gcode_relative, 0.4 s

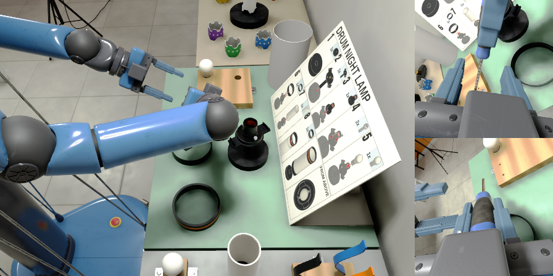R 474 144 971, -21 81 -55, 88 -9 -46, 30. L 409 178 983, 85 -4 -53, -45 -58 -68, 55. Base. Camera 525 -444 1554, -4 62 -78, 100 1 -5

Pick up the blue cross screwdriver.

T1 G91 G1 X27.5 Y0.8 Z33.2 A-14.0 B-22.6 C22.8 S20.2
T2 G91 G1 X15.3 Y-32.4 Z-8.6 A-11.5 B5.1 C14.8 S50.1
